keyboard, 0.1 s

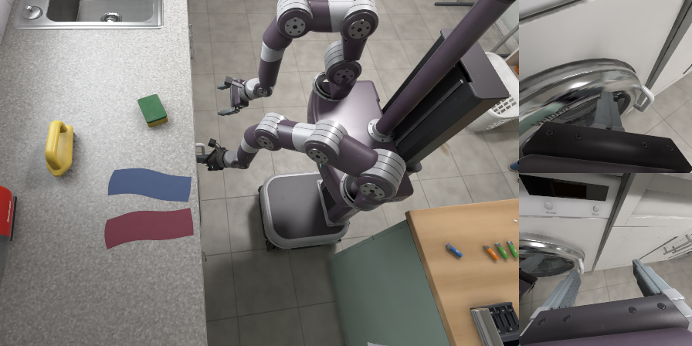R -46 935 738, -67 71 21, -7 -35 94, 94. L -132 1098 559, -78 57 25, 47 27 84, 0. Camera 1717, 10 90 42, 99 -11 0

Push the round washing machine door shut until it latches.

R> a1 L> d4
